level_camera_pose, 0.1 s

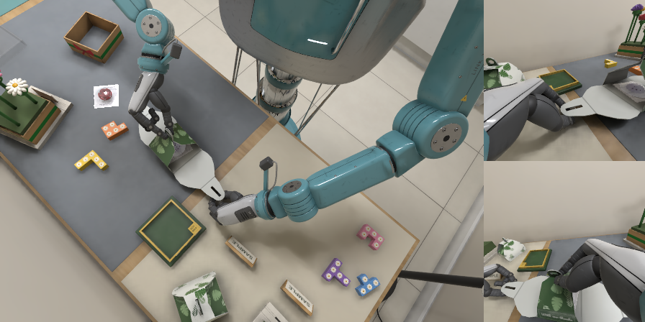R -128 598 264, 48 65 -59, -82 8 -57, 0, tips 15 37 124, 17 50 125, 6 45 63. L -3 689 130, -40 79 45, 75 0 67, 0, tips 15 -36 124, 16 -58 126, 6 -44 74. Base. Camera 705, 8 94 32, 100 -9 0
R468650316548565441418508443000t500500500i500500500m500500500 L499672282460579545575500567000t500500500i500500500m500500500 B500500500

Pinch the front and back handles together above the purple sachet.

R468653316547566441418508443000t501509497i501491497 Lt500500501
